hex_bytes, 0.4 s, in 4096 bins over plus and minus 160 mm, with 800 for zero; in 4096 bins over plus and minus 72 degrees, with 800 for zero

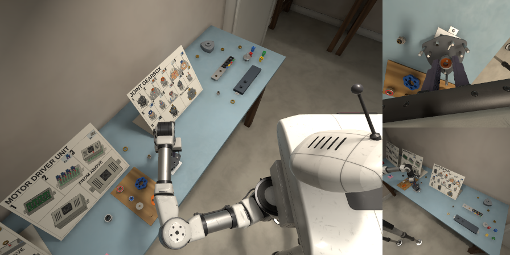R -105 1003 479, 0 100 2, 100 0 6, 23. Base. Camera 1968, -1 85 53, 100 1 0

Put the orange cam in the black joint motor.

7E57EB8497FA82B879DD6800800800
